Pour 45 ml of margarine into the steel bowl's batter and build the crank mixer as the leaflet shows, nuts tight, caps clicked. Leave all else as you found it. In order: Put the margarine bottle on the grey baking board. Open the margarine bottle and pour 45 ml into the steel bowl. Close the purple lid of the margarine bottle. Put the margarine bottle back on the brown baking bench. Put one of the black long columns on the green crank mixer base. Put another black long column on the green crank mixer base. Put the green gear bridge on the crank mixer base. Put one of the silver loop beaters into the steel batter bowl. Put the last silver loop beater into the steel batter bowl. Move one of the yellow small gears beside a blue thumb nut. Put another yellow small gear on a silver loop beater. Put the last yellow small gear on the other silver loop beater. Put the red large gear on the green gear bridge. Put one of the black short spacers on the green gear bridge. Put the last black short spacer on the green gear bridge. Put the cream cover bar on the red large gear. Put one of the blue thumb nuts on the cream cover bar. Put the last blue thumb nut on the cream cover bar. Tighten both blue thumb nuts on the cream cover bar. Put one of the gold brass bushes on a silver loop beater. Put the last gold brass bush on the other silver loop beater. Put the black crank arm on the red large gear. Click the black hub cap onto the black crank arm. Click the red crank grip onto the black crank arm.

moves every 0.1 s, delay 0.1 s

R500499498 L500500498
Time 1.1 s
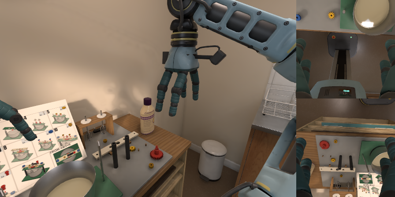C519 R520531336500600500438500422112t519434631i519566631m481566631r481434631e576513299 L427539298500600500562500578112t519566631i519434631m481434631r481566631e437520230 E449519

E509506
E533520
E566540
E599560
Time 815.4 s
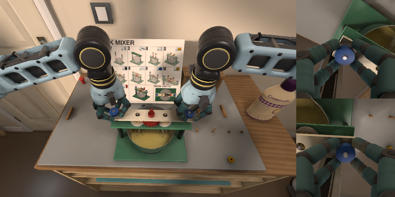C550 R529590312500600500600500505016t519484631i519517631m481516631r481484631e601534284 L470590313500600500588500548016t519516631i519484631m481484631r481515631e398550291 E500550

R500499499500456500500 L500499499500456500500
R500499499500441500500e499504502 L500500499500441500500e499496500
R500499499500436500500 L500500499500436500500
R499500499500435500500 L500499499500435500500
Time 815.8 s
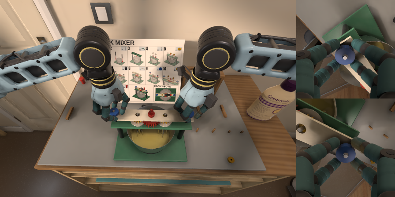C550 R529590312500600500578500562015t519484631i519516631m481516631r481484631e601536284 L470590313500600500543500590016t519516631i519484631m481484631r481515631e398549291 E500550

R499500499500435500500 L500499498500435500500
R500500499500435500500e500504501 L500500499500434500500
R500499499500434500500 L500500499500434500500e498497499
R500499499500434500500 L499500499500434500500
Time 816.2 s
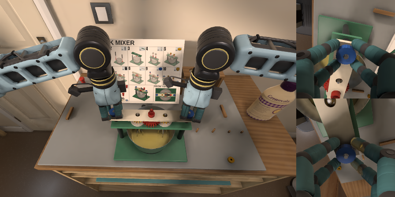C550 R529590312500600500509500600015t519484631i519516631m481516631r481484631e601537285 L470590313500600500464500593016t519516631i519484631m481484631r481515631e398549291 E500550

R500499499500434500500 L499499499500434500500
R500500498500435500500 L500499499500435500500
R500500499500435500500e500504501 L500499499500435500500e500496499
R500500499500435500500 L500500499500435500500
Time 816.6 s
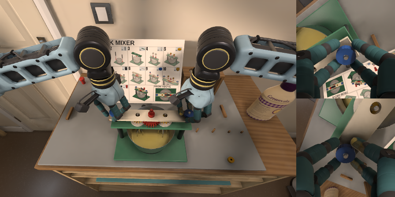C550 R529590312500600500434500575015t519484631i519516631m481516631r481484631e601540285 L470590313500600500407500538016t519516631i519484631m481484631r481515631e398548291 E500550

R500500499500435500500 L500500498500434500500
R500499498500435500500 L500499498500434500500
R500499499500434500500e500502501 L500499499500434500500e500495499
R500500499500434500500 L500499499500434500500
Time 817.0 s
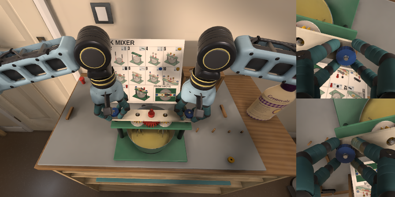C550 R529590311500600500400500503015t519484631i519516631m481516631r481484631e601541285 L470590313500600500409499458016t519516631i519484631m481484631r481515631e398546291 E500550

R500500499500435500500 L500500499501434500500
R500500499501435500500 L500500499501435500500
R500499499501435500500e499504501 L500500499500435500500
R500499498500434500500 L500499499500435500500e500497500
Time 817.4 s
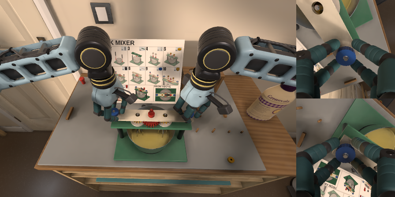C550 R529590312499600500436500423015t519484631i519516631m481516631r481484631e601543285 L470590313499600500478499402016t519516631i519484631m481484631r481515631e398545291 E500550

R500499499500434500500 L500499499500434500500
R500500499500434500500 L500499499501434500500
R500500499501435500500 L500500499501434500500e499495499
R499500499501435500500e499503501 L500500499500434500500
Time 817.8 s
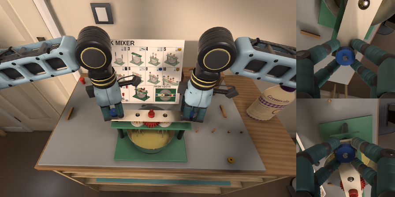C550 R529590312499600500503500400015t519484631i519516631m481516631r481484631e601544286 L470590313500600500547500412016t519516631i519484631m481484631r481515631e398544290 E500550

R500499499501435500500 L500500498500434500500
R500499499500435500500 L499499498500435500500
R500499499500438500500e499502501 L499499499501439500500e499495499
R500500499500457500500 L500499499500457500500
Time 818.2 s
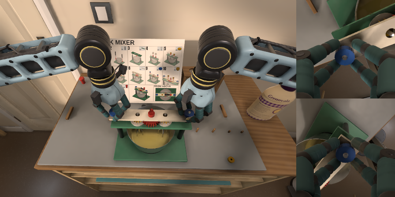C550 R529589312500600499573500432015t519484631i519516631m481516631r481484631e601545286 L470590313500600499596500473016t519516631i519484631m481484631r481515631e397542290 E500550

L500500499500478500500
R500500498
R500500498500499500500
hold
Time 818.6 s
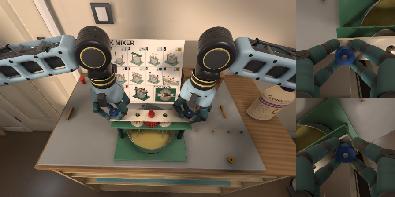C550 R529590311500600499585500447015t519484631i519516631m481516631r481484631e601545286 L470590313500600499600500492016t519516631i519484631m481484631r481515631e397542290 E500550

R500499499 L500499499
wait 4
Rt500505500i500495500m500494500r500506500 Lt500495500i500504500m500505500r500494500
hold
Rt500505500i500495500 Lt500495500i500504500m500505500
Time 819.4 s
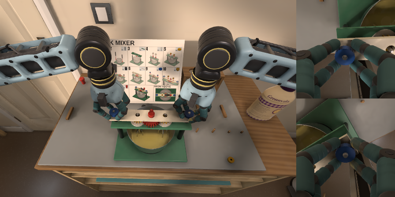C550 R529590312500600499585500447008t519488631i519512631m481511631r481488631e601545286 L470590313500600499600500492009t519512631i519487631m481488631r481511632e397542290 E500550

Rt500504499i500494498m500494498r500506498 Lt500499500i500501500m500502499r500497499
Rt500510496i500485493m500484493r500515493 Lt500494497i500510496m500511495r500488495
Rt500513494i500480490m500480490r500519490 Lt500487494i500521490m500521489r500478489
R500500499501506500500i500483491 L500500499500507500500t500483491i500528484m500527484r500472483
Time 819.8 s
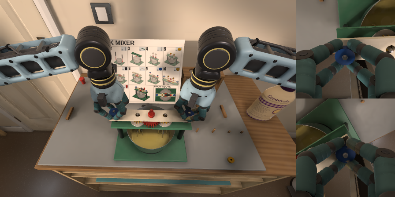C550 R529590311500600499585500447000t519493629i519507630m481506630r481493630e601545286 L470590313500600499600500492000t519507629i519492629m481492630r481505630e397542290 E500550

R499499499501527500500t499507497i500486493m500487493r500514493 L500499499500527500500i500522487m500524486r500477486
R499499499500547500500t499504498i500489495m500491495r500511495 L500499499501548499500t499489495i500520489m500521489r500482489
R500499499500560500500t499504499i500490496m500492496r500509496e499495500 L501498499500560499500t499490495m500519489
R500499499500565500500i500491496 L501498499500565500500i500518490r500483490e501501501
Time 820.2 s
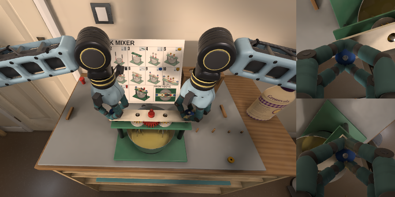C550 R529590312499600500552500415000t519495629i519506629m481505629r481495629e601545286 L469590313500600500585500447000t520504628i519494629m481496629r481502628e397544290 E500550

R500499499500566500500t499503498m500492496r500508496 L501498499500566500500t499492497i500516492m500516492r500487492
R500499499500566500500t499502499i500494497m500495498r500506498 L501498499500566500500t499495498i500512494m500512494r500490494
R500499499500565500500t499501500i500496499m500497499r500503499 L501498499500566500500t499497499i500509496m500508496r500493496
R500499499500565500500m500497499e500496500 L501499499500566500500t499499500i500506498m500505498r500496498
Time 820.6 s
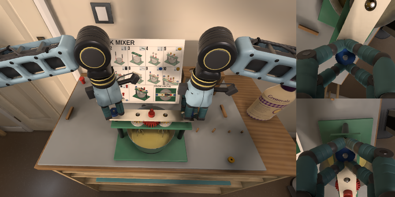C550 R530590312500600500473500404000t519493629i519506630m481506630r481494630e601543285 L470590313499600500520500402000t520504629i519494629m481496629r481504629e398544290 E500550

R500499499500566500500t499501500i500498499m500498499r500502499 L501499499500566500500t499500500i500504499m500502499r500498499
R500499499500566500500t499500500i500499499m500499499r500501499 L501499498500566500500t499501501i500502500m500501500r500499500e502500501
R500499499500566500500 L501499498500566500500t499501501i500502500m500500499r500499500
R500499499500565500500i500499500m500501500r500501500e499494500 L501499498500567500500t499502501i500501500m500499500r500501500
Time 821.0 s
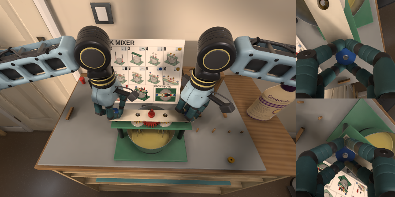C550 R529590312500600500412500453000t519493630i519507630m481506630r481494630e601542285 L470590313499600500443500418000t520506630i519492630m481495630r481506630e398545290 E500550

R500499498500565500500t500499500i500500501r500499500 L501499498500567500500
R500499498500566500500 L501499498500566500500m500499500r500501500
R500499498500566500500 L501500498500566500500i500500499
R500499498500566500500e501495499 L500500498500566500500t499501500m500498501
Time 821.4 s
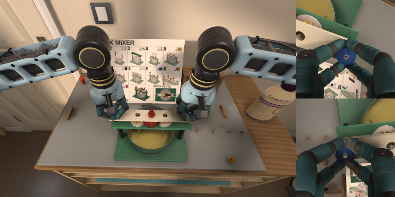C550 R529590311501600500409501542000t519492630i519507631m481507630r481493630e601540285 L470590313500600500400500497000t519507630i519492630m481494629r481507630e398547290 E500550

R500499498501565500500t499501500i500499499m500499500r500501500 L500499498500566500500
R500499498501565500500t499502499i500497498m500497499r500503499 L500499498500566500500i500500501e502501501
R500499498500565500500 L500500499500566500500i500501500
R500499498500566500500t500501500i500498499r500501500e500495499 L500500499500566500500m500501500
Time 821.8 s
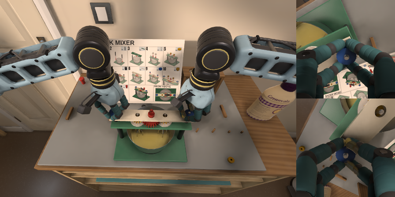C550 R529590311501600500467500595000t519492630i519507630m481507630r481494630e601539285 L470590313500600500429500571000t519507630i519492630m481493630r481508630e397548290 E500550

R500499499500566500500t500501500r500501499 L500500499500565500500m500500499
R499499499501566500500t500502500i500497499r500502499 L500499499501565500500m500499500
R500499499501565500500t500501500i500498499m500498499r500501499e500494499 L500499499501566500500e501501501
R500499499500565500500i500499499m500499500 L500500499501566500500i500502500m500501500
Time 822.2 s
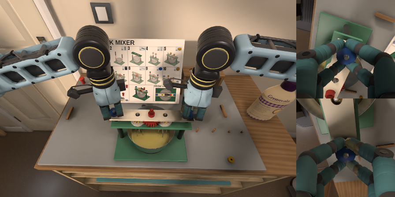C550 R529590312501600500537500593000t519493630i519507630m481507630r481494630e601537285 L470590313501600500493500600000t519507630i519491630m481492630r481508630e398549291 E500550

R500499499500565500500r500499500 L500500500500566500500t499500500i500503499m500503499r500497499
R500499499500566500500t499500500 L501499500500566500500m500502499
R500499499501566500500i500499500e498493499 L501499500500566500500i500502499r500498499e501501501
R500499499500559500500t500499500m500499500 L501499499501559500500m500501500r500499500
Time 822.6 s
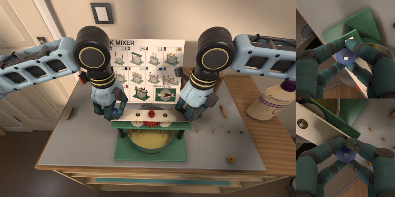C550 R529590312500600499593500537000t519492630i519508630m481508630r481493630e601536284 L470590313500600499568500574000t519507630i519491631m481492630r481507630e398550291 E500550

R500499499500538500500i500499500m500499500r500499501 L501499499501538500500t499501501i500501500m500501500
R500499499500518500500i500500499m500499500 L501499499501518500500
Ri500500499 Lr500501500
Lm500501500
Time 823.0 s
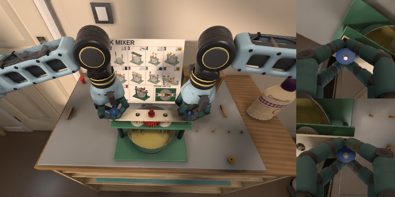C550 R529590312500600499600500503000t519492630i519508630m481508631r481492630e601534284 L470590313500600500589500546000t519507630i519491631m481492631r481507630e398550291 E500550

Rm500500499
hold
Lt500501500
Rt500501500i500498500m500497499r500502499
Rt500502500i500496499m500496499r500503499 Li500501499m500500499
Rt499500499i500498499m500498499r500501499 Lt499503501i500500499m500499500r500501501
Rt499496500i500503500m500503500r500496500 Lt499506501i500497500m500496500r500505501
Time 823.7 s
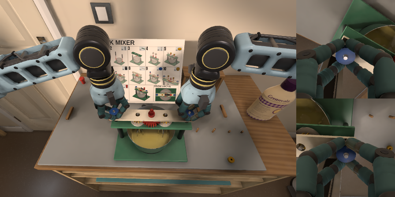C550 R529590312500600499600500504000t519492630i519508630m481508630r481493630e601534284 L470590313500600500589500546001t519508631i519490631m481491631r481508630e398550291 E500550

Rt500493501i500507501m500507501r500492501 Lt499507500i500495500m500493500r500507500
Rt500493501i500508501m500508501r500492501 Lt500506500i500495500
Rt500495501i500507501m500507501r500493501 Lt500504500i500495500m500494500r500504500
Rt500498500m500503500 Lt500502500m500497500
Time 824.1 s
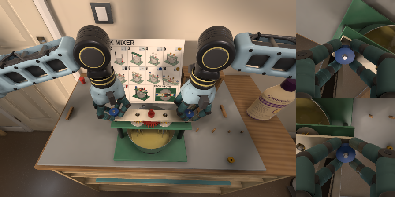C550 R529590312500600499600500503015t519484631i519516631m481516631r481485631e600534284 L470590313500600500588500547015t519516631i519485631m481484631r481515631e398550291 E500550

Ri500501500r500499500 Li500499500m500499500
R500500498500499500500 L500500499500497500500
R500500498500492500500 L500500499500480500500
R500500499500483500500 L500500499500459500500
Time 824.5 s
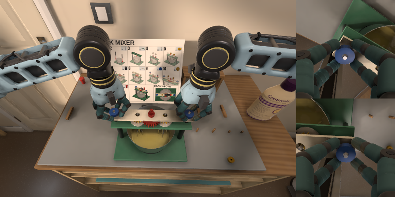C550 R529590311500600499600500509016t519484631i519516631m481516631r481484631e601534284 L470590313500600500581500558016t518516631i519484631m481484631r481515631e398550291 E500550

R500499499500477500500 L500499499500444500500e499498501
R500499499500475500500 L500499499500438500500
R500499499500474500500 L500499499500436500500
R500500499500474500500 L500500498500436500500e500497499
